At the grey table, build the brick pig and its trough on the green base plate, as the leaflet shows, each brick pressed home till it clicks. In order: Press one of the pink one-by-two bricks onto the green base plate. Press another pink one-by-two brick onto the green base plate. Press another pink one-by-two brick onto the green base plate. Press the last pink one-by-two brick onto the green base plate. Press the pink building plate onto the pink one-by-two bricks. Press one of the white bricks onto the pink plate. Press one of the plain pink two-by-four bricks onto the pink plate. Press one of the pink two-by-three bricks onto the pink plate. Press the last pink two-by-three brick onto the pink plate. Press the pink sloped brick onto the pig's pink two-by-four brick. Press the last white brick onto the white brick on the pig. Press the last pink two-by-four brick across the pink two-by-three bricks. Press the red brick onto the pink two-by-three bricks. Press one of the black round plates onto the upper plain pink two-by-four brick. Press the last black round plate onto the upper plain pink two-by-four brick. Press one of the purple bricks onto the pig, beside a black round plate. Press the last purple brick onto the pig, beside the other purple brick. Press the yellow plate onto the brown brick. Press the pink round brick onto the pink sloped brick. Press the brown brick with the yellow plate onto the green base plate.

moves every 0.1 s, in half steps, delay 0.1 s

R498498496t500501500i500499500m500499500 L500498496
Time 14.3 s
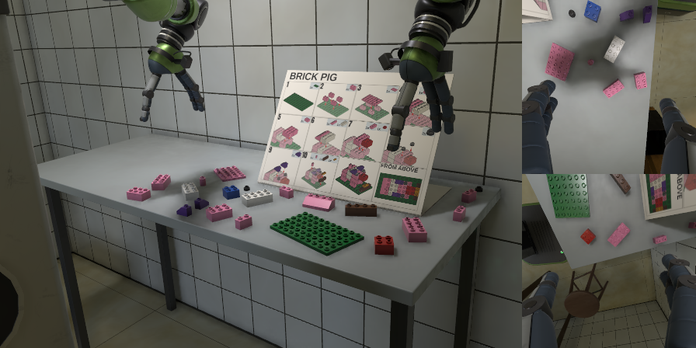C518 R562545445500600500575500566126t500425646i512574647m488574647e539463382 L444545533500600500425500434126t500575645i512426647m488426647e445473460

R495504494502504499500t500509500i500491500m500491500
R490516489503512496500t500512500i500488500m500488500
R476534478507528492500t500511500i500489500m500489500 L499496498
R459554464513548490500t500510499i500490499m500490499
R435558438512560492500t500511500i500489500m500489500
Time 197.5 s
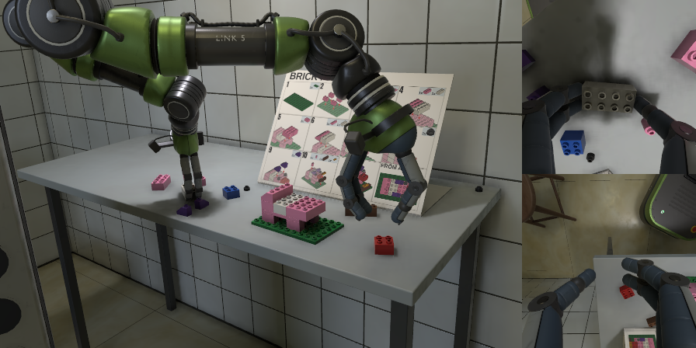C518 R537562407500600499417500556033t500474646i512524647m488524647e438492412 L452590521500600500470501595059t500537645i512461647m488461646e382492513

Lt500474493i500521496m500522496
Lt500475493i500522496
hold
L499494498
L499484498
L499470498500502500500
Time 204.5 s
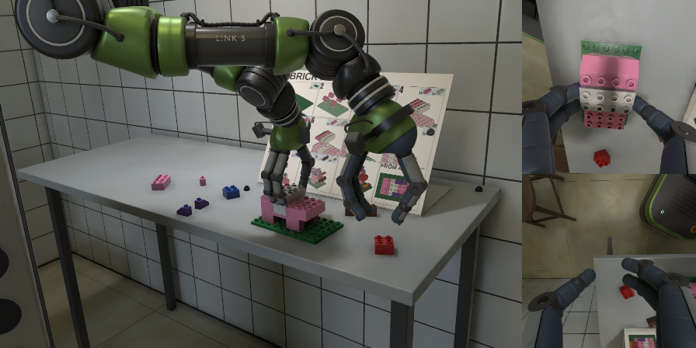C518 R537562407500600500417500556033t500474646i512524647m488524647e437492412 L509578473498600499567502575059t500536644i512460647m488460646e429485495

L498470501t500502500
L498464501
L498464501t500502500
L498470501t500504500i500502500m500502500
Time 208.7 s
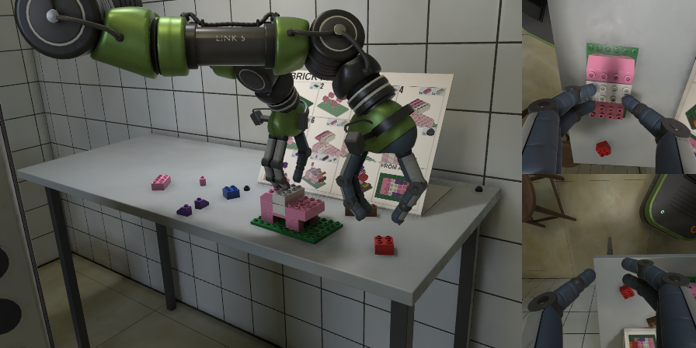C518 R537562407500600500417500556033t500474646i512524647m488524647e437492412 L509572473498600498566503575032t500526646i512476647m488476646e425487497

L496532502
L496536502
L495538503
Lt500499500i500498501m500499501
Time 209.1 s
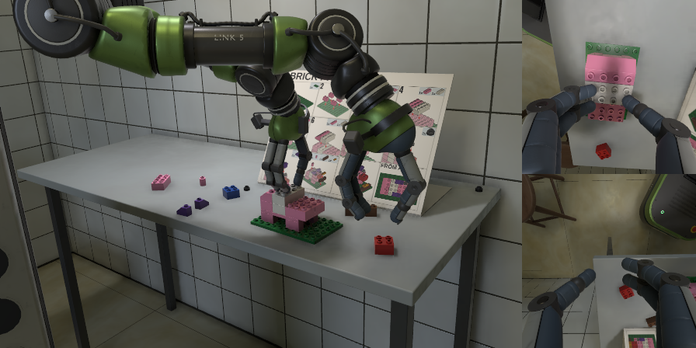C518 R537562407500600500417501556033t500474646i512524647m488524647e438492412 L509573473498600498567503575032t500526645i512476645m488476645e426486497

Lt500495499i500501501m500501501
Lt500492498i500503500m500504500
L496526502t500488497i500507500m500507500
L496512502t500486496i500509499m500510499
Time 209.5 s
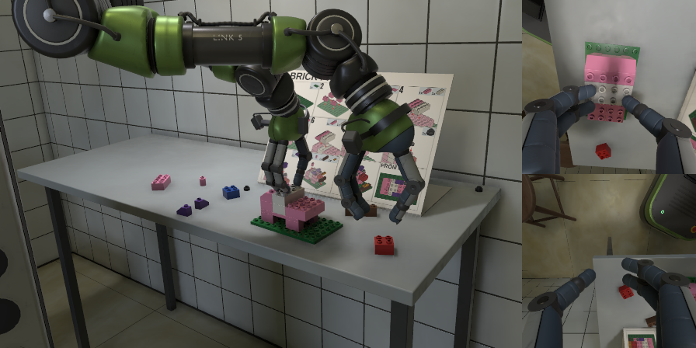C518 R537562407501600499417501556033t500474646i512524647m488524647e438492412 L509574473498600497567504575032t500525645i512476644m488476644e427486497

L495498503t500484495i500510499m500511499
L496482500t500491498i500507499m500507499
L496478500t500494499i500504500m500505500
Lt500497500i500502500m500503500
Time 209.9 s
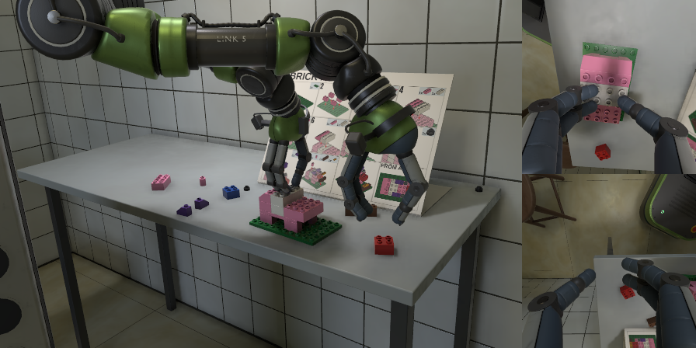C518 R538563407500600500417500556033t500474646i512524647m488524647e438492412 L509573473497600498566503575024t500519644i512478645m488478646e426487497

Lt500499500i500501500m500501500
L496494502t500501500i500499500m500500499
L498496501t500502501i500500501
Lt500506502i500497501m500497501
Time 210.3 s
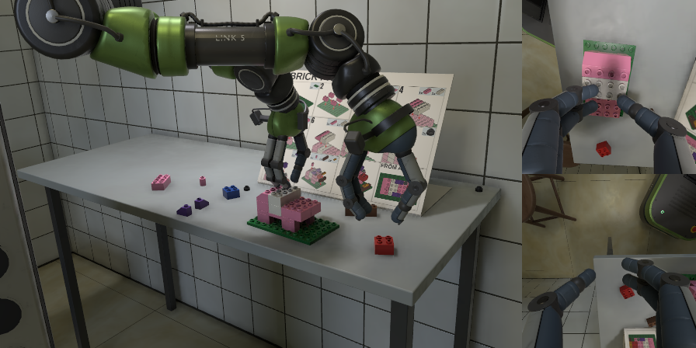C518 R537562407500600500417500556033t500474646i512524647m488524647e437492412 L508571473498600498566503575023t500519644i512478646m488479646e425487497

L498498501t500508501i500495501m500494501
L495490503t500515501i500487500m500486501
L489480510500498500500t500521500i500480500m500480500
L465480530500494500500t500526500i500475500m500475500
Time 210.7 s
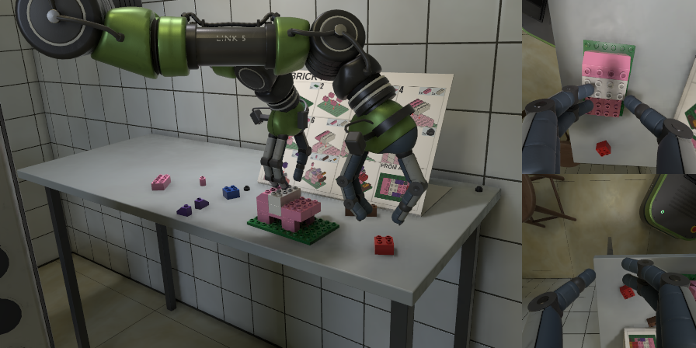C518 R537562407500600500417500556033t500474646i512524647m488524647e437492412 L508571473498600498566503575043t500531646i512470647m488470647e424487497

L441486552500490500500t500525500i500474500m500475500
L409500580500482500500
L391506598499478498500
L377514609502472499500
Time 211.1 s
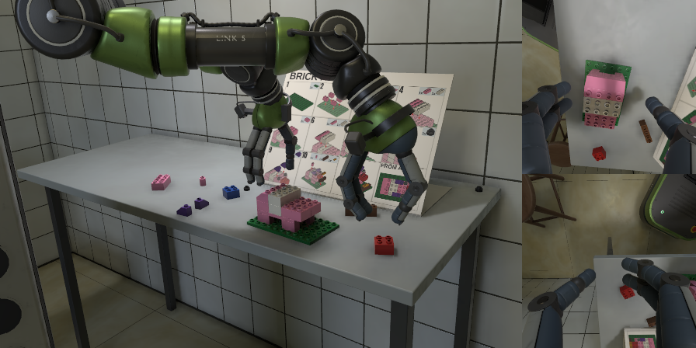C518 R537562407500600500417500556033t500474646i512524647m488524647e437492412 L499569482498600498562503579097t500558646i512443647m488444647e415490502

L373518611502470499500
L371520611502468499500
L371520611502466499500
L371520611502466499500
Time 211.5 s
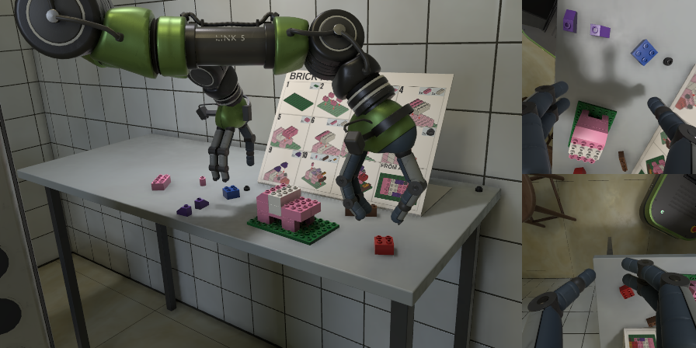C518 R537562407500600500417500556033t500474646i512524647m488524647e437492412 L479572499499600498548503588100t500559646i512441647m488442647e395493512

L371520611502466499500
L373520611503466501500
L371520611503466501500
L373522611503468501500
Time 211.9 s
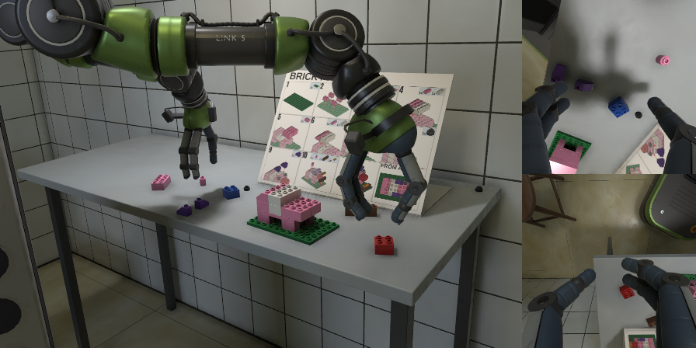C518 R537562407500600500417500556033t500474646i512524647m488524647e438492412 L459575517500600498530502595100t500559646i512441647m488442647e376490516

L372522609502470499500
L383520599502474499500
L395516587503480501500
L421512566503486501500
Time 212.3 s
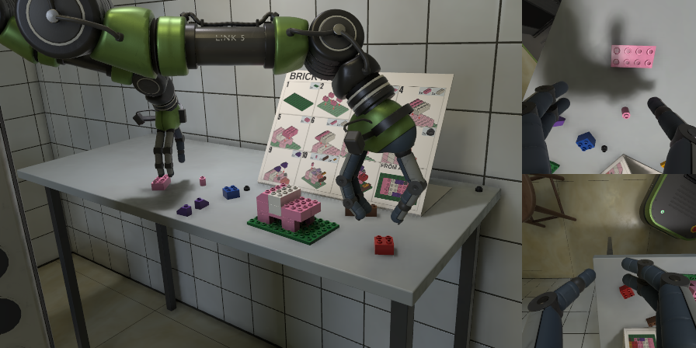C518 R537562407500600499417501556033t500474646i512524647m488524647e438492412 L439578534500600498514502599100t500559646i512441647m488442647e361485508

L444508546503490501500
L468506526
hold
hold
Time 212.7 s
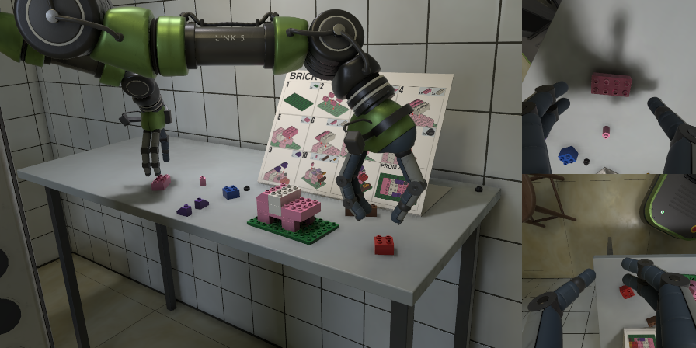C518 R537562407500600500417500556033t500474646i512524647m488524647e438492412 L430580541500600499509501600100t500559646i512441647m488442647e358483497

hold
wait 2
L500506500t500496500i500505500m500505500
L500514500
L501528502t500496500
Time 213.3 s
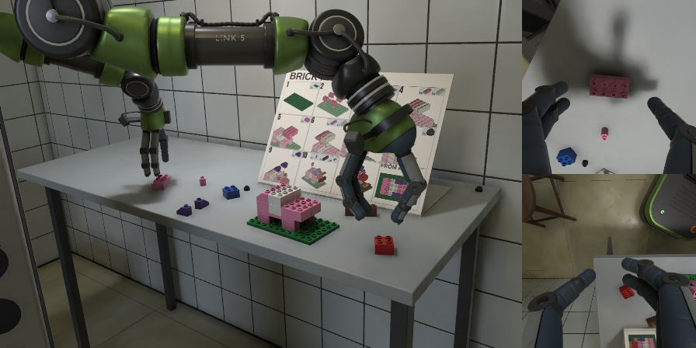C518 R537562407500600499417501556033t500474646i512524647m488524647e438492412 L430580541500600499509501600099t500559646i512442647m488443647e358483496

L503540501t500496500i500505500m500505500
L502544499t500496500i500505500m500505500
L500540500t500496500i500505500m500505500
L500532500t500496500i500505500m500505500
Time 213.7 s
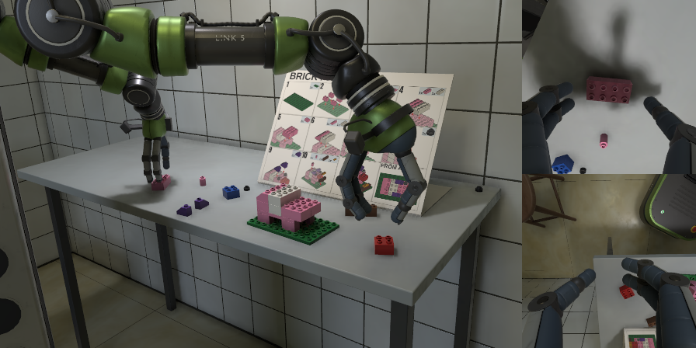C518 R537562407500600499417501556033t500474646i512524647m488524647e438492412 L430585542500600499508501600087t500553646i512448647m488449647e360484497

L500524500t500496500i500505500m500505500
L499516498t500496500i500505500m500505500
Lt500496500i500505500m500505500
Lt500496500i500505500m500505500
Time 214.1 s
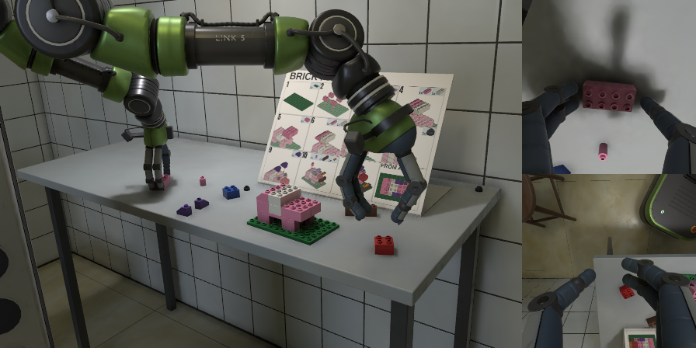C518 R537562407500600499417501556033t500474646i512524647m488524647e438492412 L430590541500600499509501600077t500549646i512454647m488455647e363485498

Lt500495500i500505500m500505500
Lt500495500i500505500m500505500
Lt500495500i500505500m500505500
Lt500495500i500505500m500505500
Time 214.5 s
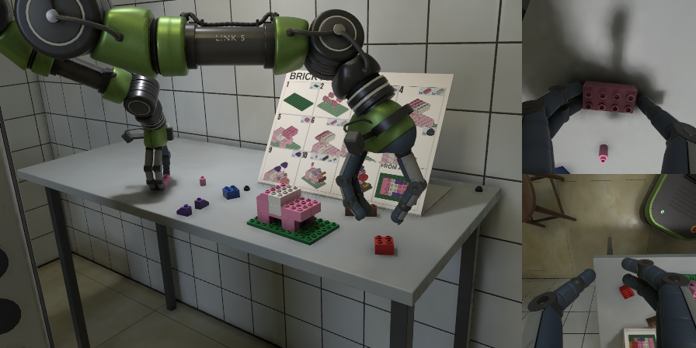C518 R537562407500600499417501556033t500474646i512524647m488524647e438492412 L430590541500600499509501600066t500543646i512459647m488460647e363485499

Lt500495500i500505500m500505500
Lt500500499i500505500m500501500
Lt500491499i500506499m500507499
Lt500481496i500513497m500514497
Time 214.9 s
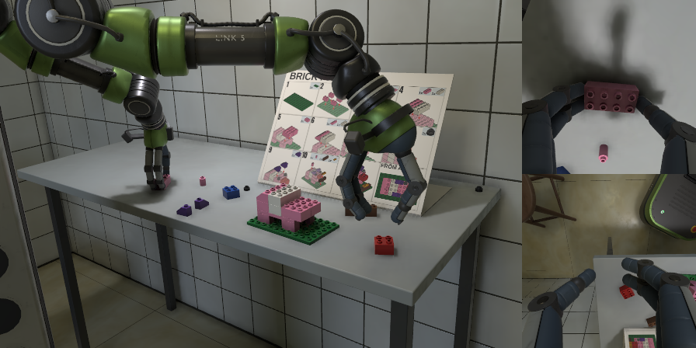C518 R537562407500600499417501556033t500474646i512524647m488524647e438492412 L430590541500600499509501600061t500541645i512464647m488463647e363485499

Lt500472494i500519496m500520496
Lt500474494
Lt500473494i500521496m500521496
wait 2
R498490501 L498490501
R498480501 L500478500
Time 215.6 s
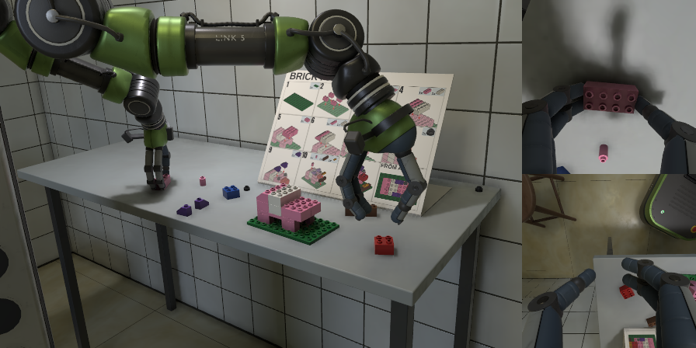C518 R537562407500600499417501556033t500474646i512524647m488524647e438492412 L430590541500600499509501600057t500538645i512464646m488464646e363485499

R497464499 L500460500500502500500
R497452499 L503444496500504500500
R499450498 L515422484500508500500
R499460498503500501500 L536404468500512500500
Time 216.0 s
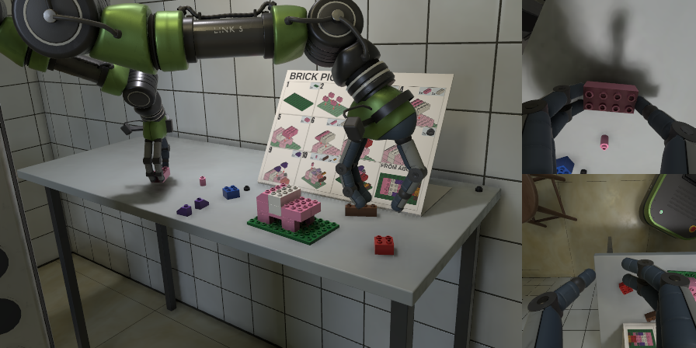C518 R537557407500600499417501556033t500474646i512524647m488524647e437492412 L431584541500600499510501600057t500538645i512464646m488464646e360484498

R500476500 L565404441500516500500
R500488500 L591418415500520500500
L611444397500524500500
L622466388498526501500
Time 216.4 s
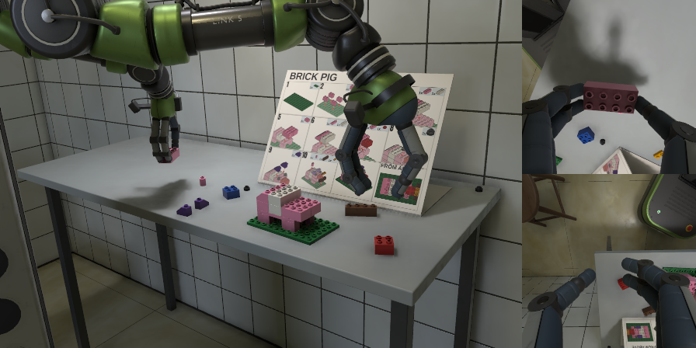C518 R537553407500600501417500556033t500474646i512524647m488524647e437492412 L441570532500600500519500598057t500538645i512464646m488464646e357484506

L627484381498528501500
L628494378498528501500
L628498378497528499500
L626498379497530499500
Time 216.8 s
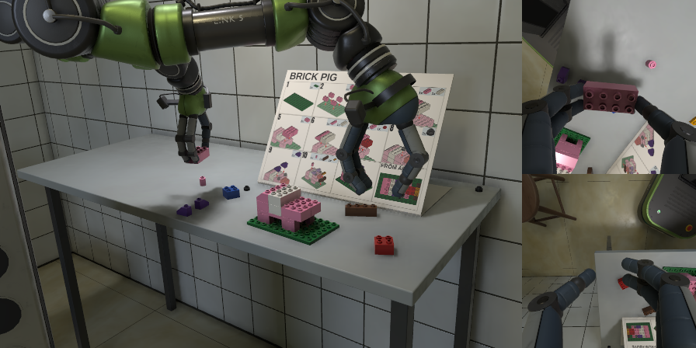C518 R537553407500600501417500556033t500474646i512524647m488524647e437492412 L462567514499600500533500594057t500538645i512464646m488464646e372489517

L627498381497530499500
L627498381498530501500
L627498381498528501500
L627498381498528501500
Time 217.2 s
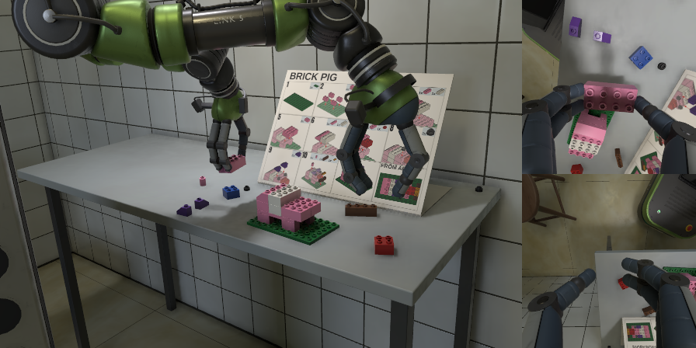C518 R537553407500600501417500556033t500474646i512524647m488524647e437492412 L482567495499600499548501588057t500538645i512464646m488464646e394493512

L627498381497526499500
L625500384497526499500
L615504393497522499500
L602508406500518500500
